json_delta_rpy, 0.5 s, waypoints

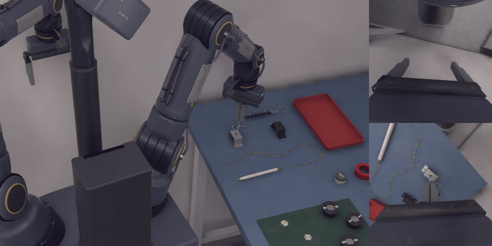R 193 -534 902, 0 0 -100, 80 60 0, 1. L 375 -40 1080, 0 0 -100, 0 100 0, 110. Camera -965 281 2065, 67 -36 -65, -45 -89 4

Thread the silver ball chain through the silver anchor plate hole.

{"right": {"position": {"x": -1.5, "y": -0.2, "z": -0.8}, "rotation": {"roll": -0.1, "pitch": 0.1, "yaw": 0.0}, "grip": 0.02}, "left": {"position": {"x": 0.0, "y": 0.2, "z": 0.0}, "rotation": {"roll": -0.1, "pitch": -0.1, "yaw": 0.0}}}
